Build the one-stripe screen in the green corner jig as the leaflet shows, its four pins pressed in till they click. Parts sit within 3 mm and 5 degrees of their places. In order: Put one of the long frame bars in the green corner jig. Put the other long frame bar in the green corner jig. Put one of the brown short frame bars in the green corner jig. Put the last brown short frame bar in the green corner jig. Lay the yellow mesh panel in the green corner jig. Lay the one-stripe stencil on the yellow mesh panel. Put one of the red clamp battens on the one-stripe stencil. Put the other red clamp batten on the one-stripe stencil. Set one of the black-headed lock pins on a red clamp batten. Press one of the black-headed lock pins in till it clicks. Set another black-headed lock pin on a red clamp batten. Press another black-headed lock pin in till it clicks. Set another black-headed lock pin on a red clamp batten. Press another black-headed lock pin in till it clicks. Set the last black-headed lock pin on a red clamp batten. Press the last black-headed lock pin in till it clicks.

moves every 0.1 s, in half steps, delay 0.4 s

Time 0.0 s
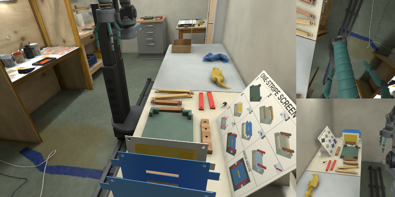C531 R438568507496600499437497422128e452469560

hold
R500504500
R500516500e500516500
R500530500e500532500
R500542500e500542500
R500550500e500544498
R500552500e500544498
R500544500e500542500
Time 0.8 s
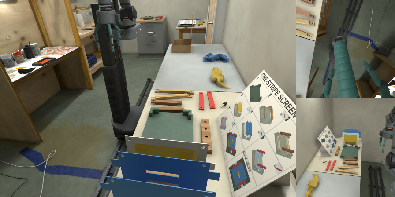C531 R438572507496600499437497422128e452473560

R500540500e500540500
R500538500e500540500
R500540500e500540500
R500540500e500540500
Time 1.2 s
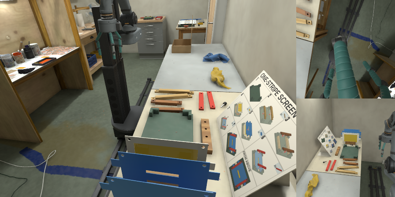C531 R438583507496600499437497422128e452482559

R500540500e500540500
R500538500e500540500
R500532500e499538504
R500518500e501530506
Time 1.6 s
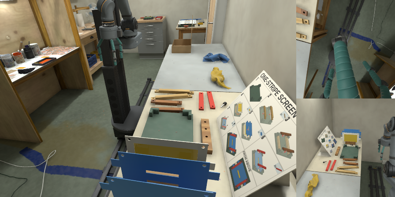C531 R438592507496600499437497422128e452491559

R500506500
hold
hold
hold
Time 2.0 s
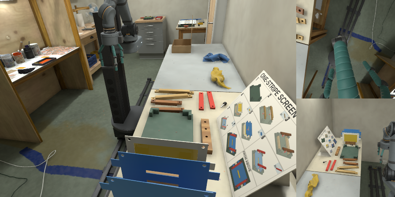C531 R438598507496600499437496422128e452499560

hold
B500497500
B500488500
B500475500
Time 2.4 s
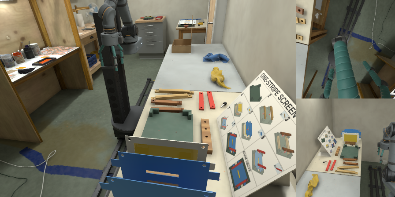C531 R438598507496600499437497422128e452499560

B500461500
B501450500
B501443500
B500440500
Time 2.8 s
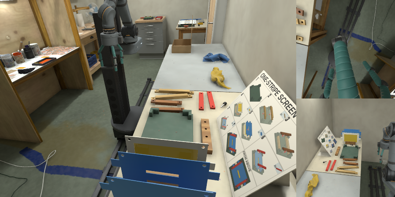C531 R437598501495600499437496422128e451499555

B500441500
B500445500
B501453500
B501463500
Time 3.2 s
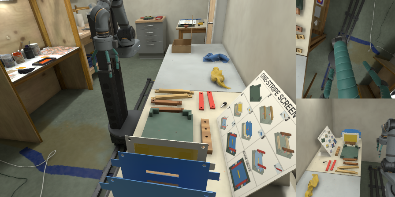C531 R432598479495600499437496422128e446499532

B500476500
B500490500
hold
hold
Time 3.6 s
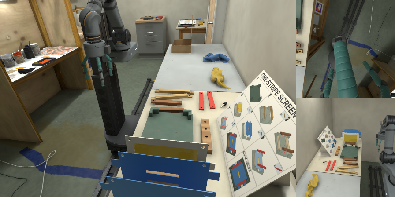C531 R428599457496600500437497422128e442499511

hold
hold
hold
hold
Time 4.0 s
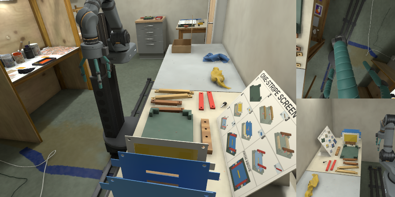C531 R427598456496600499437497422128e441499508

hold
R515504505501504496460
R534512512504510491460
R563520522507518485460
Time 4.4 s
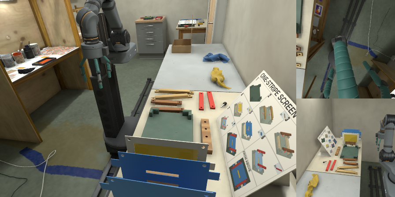C531 R427598456496600499437497422128e441499509

R589528531509524477460
R605532536510528474460
R610534537513530472460
R612534538513530470460
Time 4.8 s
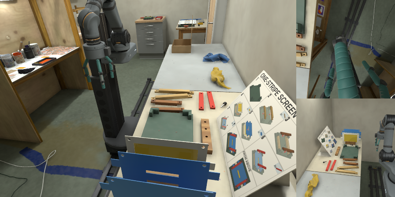C531 R435601458502600502432503427116e443500508

R614534538513530470460
R614534538513530470464
R614532538511532468500
R613532536511532468500
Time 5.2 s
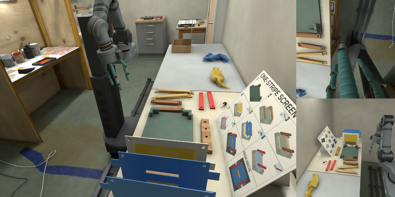C531 R458608466523597508420524445080e447501507

R613532536511530470500
R613532534511530470500
R611532534511530472500
R600534531510528474500
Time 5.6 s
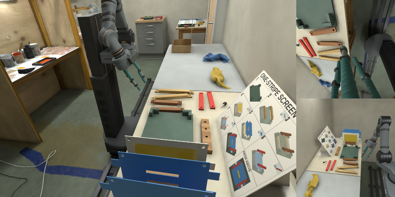C531 R486616476549587509418549471045e452504504

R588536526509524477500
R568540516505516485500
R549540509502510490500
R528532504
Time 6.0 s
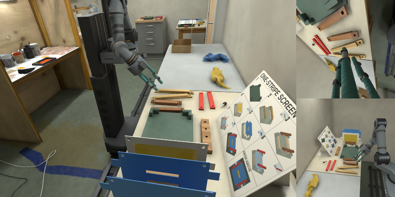C531 R509624483566575504425566493045e460511500

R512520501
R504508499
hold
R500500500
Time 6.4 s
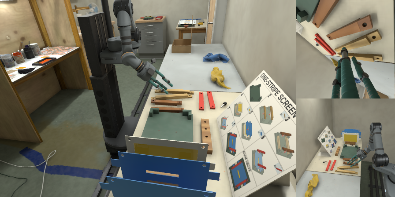C531 R518632485571571501429571499045e465521496

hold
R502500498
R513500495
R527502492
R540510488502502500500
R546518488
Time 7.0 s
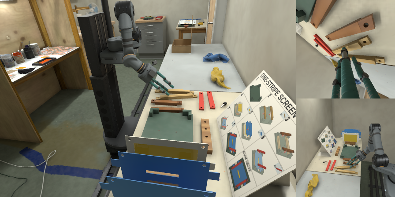C531 R518632485571571501429571499045e466522496

R541526493
R530528496
R516522500
R510514500500502500476
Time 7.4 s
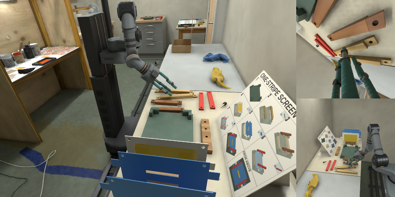C531 R525634483570571501429570500045e472524495

R504508499
R502504500
hold
hold
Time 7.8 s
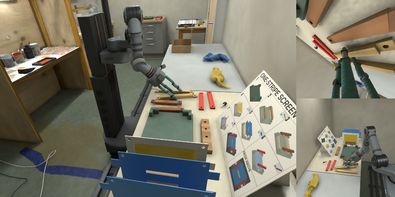C531 R530639483570571501429570500045e477529494

R500500500
hold
hold
hold
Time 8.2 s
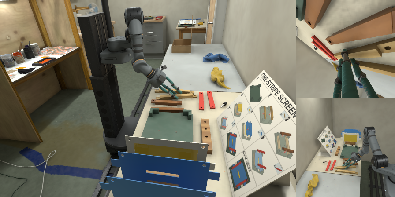C531 R531640483570571501429570501031e477530494

hold
hold
hold
hold
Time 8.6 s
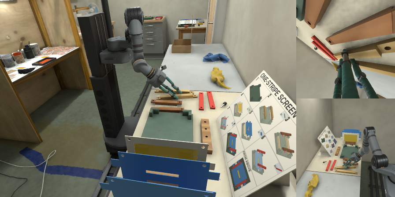C531 R531640483570571501429570501030e477530494

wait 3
R500488500
R500472500
R500448500
R500428500498500500500
R499420496492500500500
R501424486487504501500
R500444465488512509500
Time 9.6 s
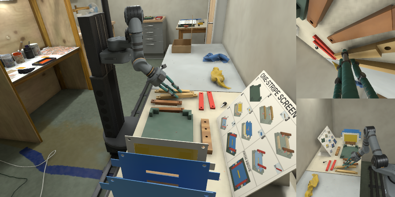C531 R531634482570571500429570501030e477524497

R499466442488522518500
R498484420491534521500
R497496407493542521500
R495502403494548519500
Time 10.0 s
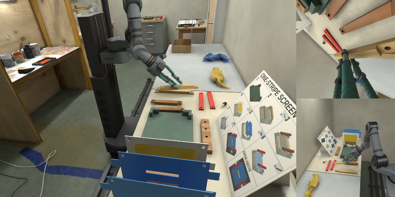C531 R531619480569572493428569498030e476511509

R496502401494554517500
R495502403495558513500
R496500401496562509500
R494500398495564503500
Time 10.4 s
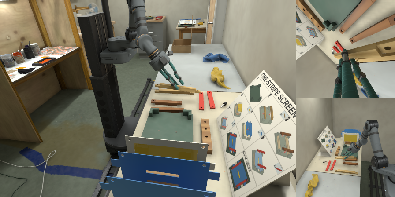C531 R530616462553581473420557515030e483508514

R493498396494566499500
R494498398493570494500
R495500403492570490500
R499498403489572485500
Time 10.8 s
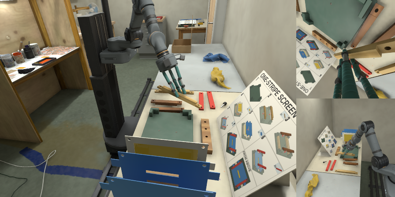C531 R529617442529584453428551547030e490512510

R497500403486572480500
R494506408484568478500
R493512421485560476500
R497526448488540481500
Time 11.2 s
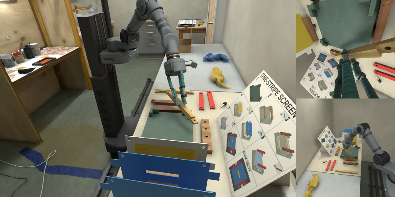C531 R527617421505581441463556574030e498523501

R498540471494520490500
R499540487497508497500
R501532496
R500516500
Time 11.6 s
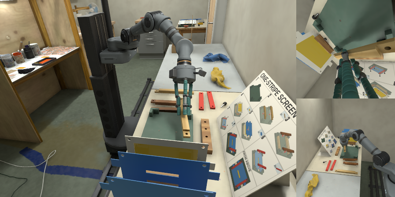C531 R527619403488576436510565575030e504542494

hold
hold
hold
hold
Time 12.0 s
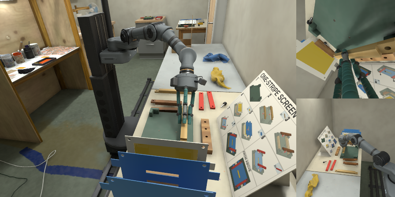C531 R527626401486575435516566573030e505549493

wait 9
R500500500
hold
hold
hold
hold
hold
hold
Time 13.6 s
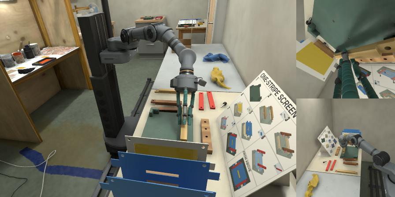C531 R527626401486575435516566573030e505549493

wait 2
R501514504
R502528509502502498500
R502524502
R499512496500500500500
R497512493493500503500
R500518498489500502500
R506524499491500502500
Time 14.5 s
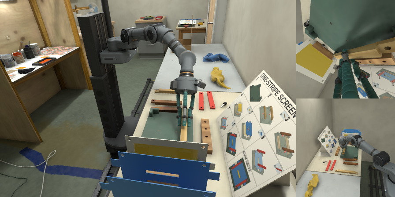C531 R527630402486576436517566574030e505552493

R508522500
R506520501
R506518501
hold
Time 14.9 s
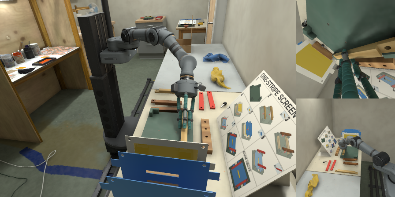C531 R528634401484571432516570570030e507555494

hold
hold
hold
hold
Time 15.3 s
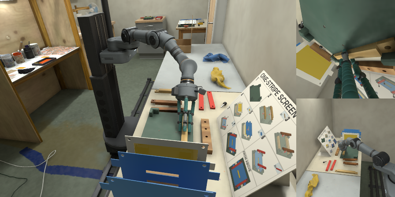C531 R528637401484571432516570570030e507558494

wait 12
R500502500
hold
hold
hold
R500500500
hold
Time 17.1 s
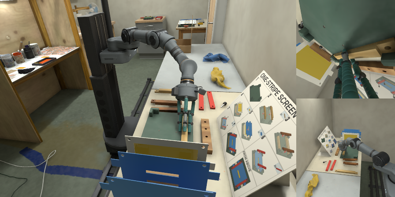C531 R528637401484571432516570570030e507558494

hold
hold
R500500500500500500510
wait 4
R502492502
